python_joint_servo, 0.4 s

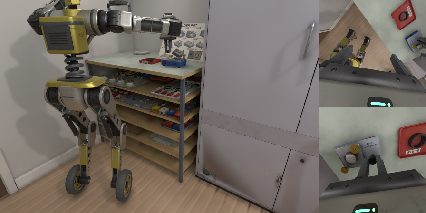R joints 64 73 -55 93 -97 100 43, 426 -433 951, 0 0 -100, 43 90 0, 21. L joints 125 -13 -83 68 -57 100 -83, 320 -142 1166, 0 0 -100, 20 -98 0, 110. Torso joints 395. Base. Camera -974 -631 1156, 90 17 -41, 18 -98 -3
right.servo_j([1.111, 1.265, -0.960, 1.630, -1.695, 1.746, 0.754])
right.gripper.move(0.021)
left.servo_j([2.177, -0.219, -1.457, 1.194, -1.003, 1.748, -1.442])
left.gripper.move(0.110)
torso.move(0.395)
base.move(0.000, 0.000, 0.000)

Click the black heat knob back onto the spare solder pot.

right.servo_j([1.113, 1.253, -0.962, 1.607, -1.703, 1.744, 0.741])
right.gripper.move(0.000)
left.servo_j([2.177, -0.218, -1.457, 1.195, -1.003, 1.747, -1.442])
